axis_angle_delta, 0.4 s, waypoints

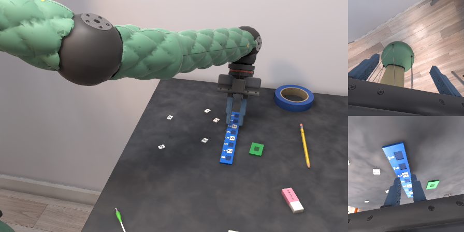R 852 -539 786, -37 -31 -87, 64 -76 0, 22. L 443 -35 1064, 0 0 -100, 0 -100 0, 110. Camera 254 -1096 1390, 47 66 -59, 81 -59 -2

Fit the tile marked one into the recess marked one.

right position: -0.3 0.9 1.4; rotation: 0.53 -0.77 -0.36 11.3
left position: 0.1 0.0 0.0
